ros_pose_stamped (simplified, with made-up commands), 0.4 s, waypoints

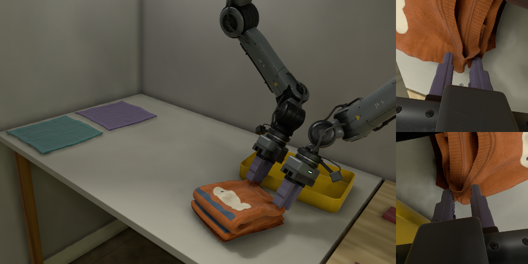R 64 -70 61, 50 -2 -86, 86 -3 51, 25. L 82 60 59, 51 -2 -86, -86 3 -51, 26. Base. Camera 757 597 612, -53 -74 -40, -83 56 6
right_pose: {position: {x: 0.0641, y: -0.0699, z: 0.0613}, orientation: {x: 0.694, y: 0.671, z: 0.182, w: 0.188}}
right_gripper: {position: 0.0253}
left_pose: {position: {x: 0.0817, y: 0.0595, z: 0.0588}, orientation: {x: -0.671, y: 0.694, z: -0.188, w: 0.182}}
left_gripper: {position: 0.0255}
base: {forward: 0.0000, left: 0.0000, turn_left: 0.000}

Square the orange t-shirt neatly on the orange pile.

right_pose: {position: {x: 0.0398, y: -0.0690, z: 0.0701}, orientation: {x: 0.708, y: 0.685, z: 0.120, w: 0.124}}
right_gripper: {position: 0.0379}
left_pose: {position: {x: 0.0532, y: 0.0600, z: 0.0684}, orientation: {x: -0.685, y: 0.707, z: -0.127, w: 0.121}}
left_gripper: {position: 0.0371}
